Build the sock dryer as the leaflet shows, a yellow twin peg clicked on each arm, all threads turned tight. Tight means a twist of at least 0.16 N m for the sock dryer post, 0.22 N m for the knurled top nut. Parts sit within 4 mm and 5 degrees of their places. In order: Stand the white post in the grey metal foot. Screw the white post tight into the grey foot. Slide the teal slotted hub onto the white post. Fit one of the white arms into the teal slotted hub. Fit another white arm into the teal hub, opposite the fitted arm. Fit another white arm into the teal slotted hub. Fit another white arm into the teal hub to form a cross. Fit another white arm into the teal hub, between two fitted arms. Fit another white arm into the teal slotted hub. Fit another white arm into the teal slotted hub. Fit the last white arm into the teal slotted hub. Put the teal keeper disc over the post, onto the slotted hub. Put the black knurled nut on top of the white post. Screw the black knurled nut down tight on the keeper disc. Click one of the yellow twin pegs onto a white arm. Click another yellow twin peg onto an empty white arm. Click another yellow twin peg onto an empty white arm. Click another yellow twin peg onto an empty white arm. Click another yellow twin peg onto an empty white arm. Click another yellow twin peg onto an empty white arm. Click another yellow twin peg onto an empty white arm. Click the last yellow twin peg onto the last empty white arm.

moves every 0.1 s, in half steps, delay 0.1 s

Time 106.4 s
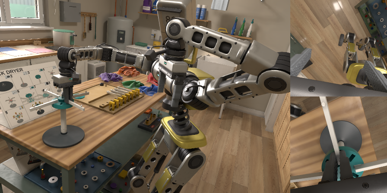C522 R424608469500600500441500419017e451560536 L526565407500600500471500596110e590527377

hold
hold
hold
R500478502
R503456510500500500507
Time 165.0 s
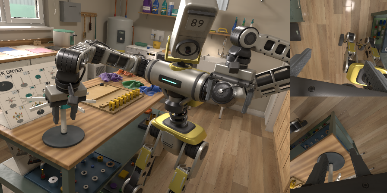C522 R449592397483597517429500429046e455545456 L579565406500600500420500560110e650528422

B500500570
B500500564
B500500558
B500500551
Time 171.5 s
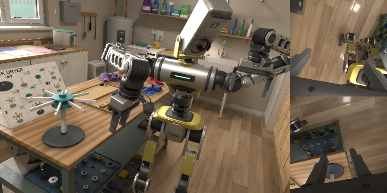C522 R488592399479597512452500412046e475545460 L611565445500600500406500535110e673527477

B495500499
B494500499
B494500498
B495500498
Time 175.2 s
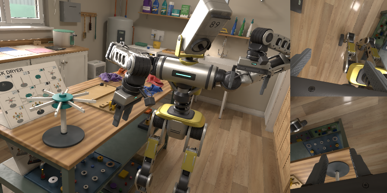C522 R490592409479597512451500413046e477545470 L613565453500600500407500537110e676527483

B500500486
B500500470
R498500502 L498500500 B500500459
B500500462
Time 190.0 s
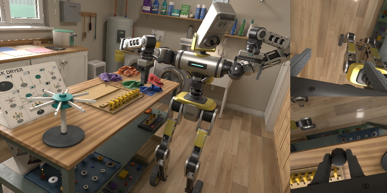C522 R509590518500600500457500410031e479553581 L639565513500600500412500547110e706527537

B530500502
B536500503
B541500504
B546500504
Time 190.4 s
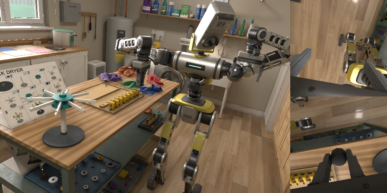C522 R502590503500600500458500409031e471553565 L632565499500600500412500547110e698527523

B551500505
B556501505
B560501506
B564500506
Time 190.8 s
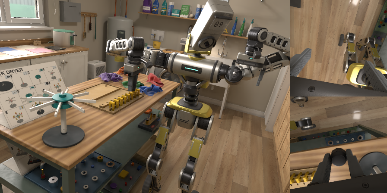C522 R494590484500600500459500409031e463553548 L624565482500600500411500545110e691527509

B567500506
B569500506
B571501506
B573501507
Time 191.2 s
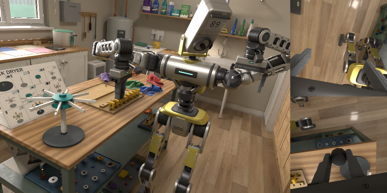C522 R481590452500600500461500408031e447553513 L611565453500600500410500544110e676527479

B573500507
B573500507
B572500506
B571501506
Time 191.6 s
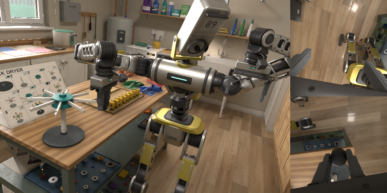C522 R470590425500600500463500407031e437553489 L600565428500600500409500542110e666527459

B570501506
B568500506
B564500506
B560500506
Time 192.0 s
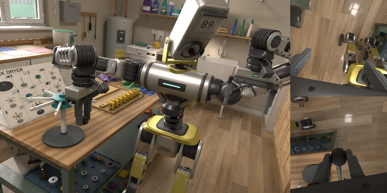C522 R458590393500600501465501406031e422553453 L588565398500600500408500540110e652527427

B556501505
B552500505
B547500504
B542500504
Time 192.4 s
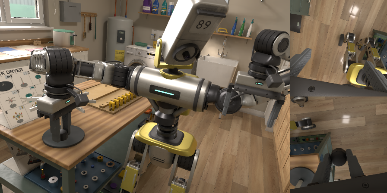C522 R450590370500600501466501406031e413553430 L580565378500600500408500539110e644527408

B536500503
B530500503
B523500502
B516500502
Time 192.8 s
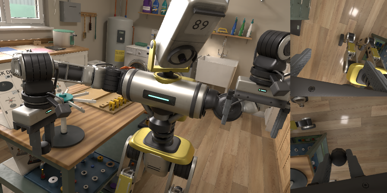C522 R446590357500600501467501406031e408553416 L575565366500600500407500538110e639527396

B510500501
B504500500
B501500495
B500500487
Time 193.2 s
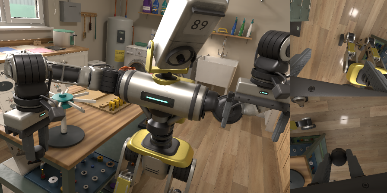C522 R444590355500600501467501406031e407553414 L574565364500600500408500538110e638527394

B500500478
R498500500 B500500469
L498500500 B500500461
B500500453
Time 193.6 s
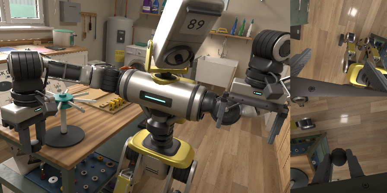C522 R438590363500600500459500409031e406553425 L568565360500600500411500546110e634527384

R500500502 B500500446
B500500440
B500500434
B500500429
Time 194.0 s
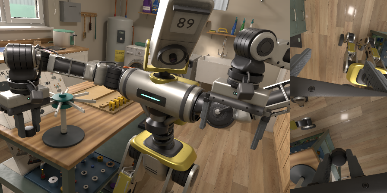C522 R428590378500600500445500416031e405553441 L556565355500600500419500559110e626527372

R498500500 B500500425
B500500422
R500500502 B500500419
B500500418
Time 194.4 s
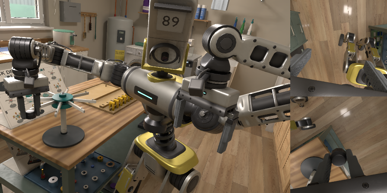C522 R416590407500600500426500433031e412553476 L534565351500600500437500578110e604527347

B500500418
B500500418
B500500419
B500500422
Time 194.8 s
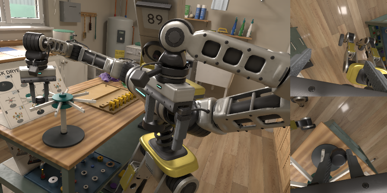C522 R412590436500600500411500454031e425553504 L513565353500600500458500591110e580527331

B500500426
L500500500 B500500431
B500500436
B500500442
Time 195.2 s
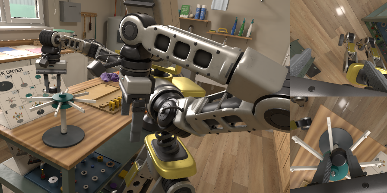C522 R414590458500600500404500471031e438554520 L497565357500600500476500597110e562527325

B500500448
R500500498 B500500455
B500500463
R498500498 B500500472
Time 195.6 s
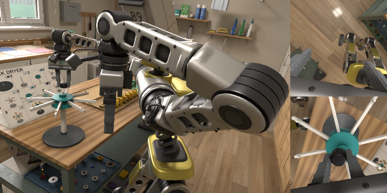C522 R419590476500600500401500487031e455553536 L485565364500600500492500600110e540527321

B500500481
L500500498 B500500489
R500500498 L502500498
hold
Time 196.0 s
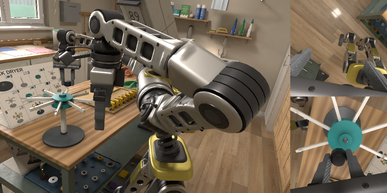C522 R421590480500600500400500491031e459553538 L482565365500600500496500600110e536527320

hold
hold
R489500490500490500500
R480500481500480500500
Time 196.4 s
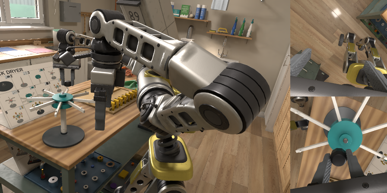C522 R420590479500600500401500488031e458553537 L483565365500600500496500600110e536527320

R477504479500474500500
R480508483500474502500
R487514490500478502500
R495520495500482502500
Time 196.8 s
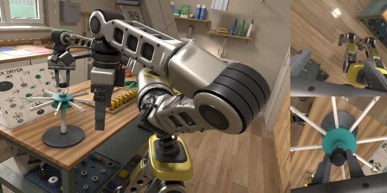C522 R416591476500600500404500472031e455554534 L483565365500600500496500600110e536527320

R500514500498488500500
hold
R500500500500500500500
hold
